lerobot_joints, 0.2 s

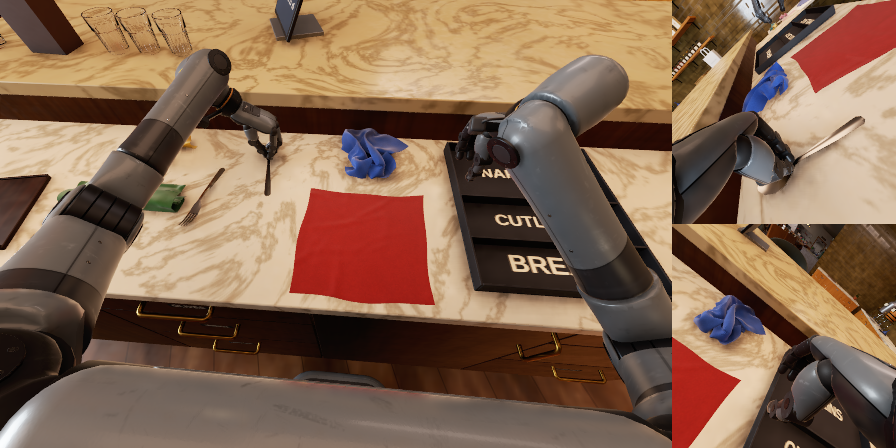R joints 23 43 -14 130 34 -100 42, 534 -220 142, -1 0 -100, 100 1 -1, 41, tips 17 18 124, 26 75 124, 6 75 124, -15 75 121. L joints 49 40 -24 67 83 -85 -60, 661 233 26, 1 1 -100, -18 98 1, 0, tips 16 -42 123, 24 -52 125, 6 -51 124, -13 -48 121. Torso joints 688. Base. Head 5 56. Camera 121 6 511, 56 5 -83, 8 -100 0
{"right_j1.pos": 22.8, "right_j2.pos": 43.5, "right_j3.pos": -14.4, "right_j4.pos": 130.4, "right_j5.pos": 33.9, "right_j6.pos": -99.6, "right_j7.pos": 41.7, "right_grip.pos": 42, "right_thumb_x.pos": 16.7, "right_thumb_y.pos": 18.2, "right_thumb_z.pos": 123.8, "right_index_x.pos": 26.1, "right_index_y.pos": 75.4, "right_index_z.pos": 124.4, "right_middle_x.pos": 5.6, "right_middle_y.pos": 75.1, "right_middle_z.pos": 124.5, "right_ring_x.pos": -15.1, "right_ring_y.pos": 75.2, "right_ring_z.pos": 120.7, "left_j1.pos": 48.5, "left_j2.pos": 39.7, "left_j3.pos": -24.3, "left_j4.pos": 67.5, "left_j5.pos": 83.3, "left_j6.pos": -84.9, "left_j7.pos": -60.5, "left_grip.pos": 0, "left_thumb_x.pos": 16.1, "left_thumb_y.pos": -41.6, "left_thumb_z.pos": 123.1, "left_index_x.pos": 23.9, "left_index_y.pos": -51.5, "left_index_z.pos": 124.7, "left_middle_x.pos": 5.6, "left_middle_y.pos": -50.7, "left_middle_z.pos": 124.0, "left_ring_x.pos": -12.6, "left_ring_y.pos": -47.8, "left_ring_z.pos": 120.8, "t1.pos": 687.6, "forward.pos": 0.0, "left.pos": 0.0, "turn_left.pos": 0.0, "pan.pos": 4.7, "tilt.pos": 55.8}

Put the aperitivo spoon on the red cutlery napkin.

{"right_j1.pos": 22.8, "right_j2.pos": 43.5, "right_j3.pos": -14.5, "right_j4.pos": 130.4, "right_j5.pos": 33.9, "right_j6.pos": -99.6, "right_j7.pos": 41.7, "right_grip.pos": 42, "right_thumb_x.pos": 16.7, "right_thumb_y.pos": 18.3, "right_thumb_z.pos": 123.8, "right_index_x.pos": 26.3, "right_index_y.pos": 75.4, "right_index_z.pos": 124.4, "right_middle_x.pos": 5.6, "right_middle_y.pos": 75.1, "right_middle_z.pos": 124.4, "right_ring_x.pos": -14.7, "right_ring_y.pos": 75.2, "right_ring_z.pos": 120.7, "left_j1.pos": 46.1, "left_j2.pos": 40.9, "left_j3.pos": -23.7, "left_j4.pos": 71.5, "left_j5.pos": 83.6, "left_j6.pos": -85.2, "left_j7.pos": -59.3, "left_grip.pos": 0, "left_thumb_x.pos": 17.2, "left_thumb_y.pos": -47.4, "left_thumb_z.pos": 121.2, "left_index_x.pos": 23.9, "left_index_y.pos": -46.1, "left_index_z.pos": 122.2, "left_middle_x.pos": 5.6, "left_middle_y.pos": -49.2, "left_middle_z.pos": 123.4, "left_ring_x.pos": -13.0, "left_ring_y.pos": -47.7, "left_ring_z.pos": 120.8, "t1.pos": 687.5, "forward.pos": 0.0, "left.pos": 0.0, "turn_left.pos": 0.0, "pan.pos": 4.7, "tilt.pos": 55.8}
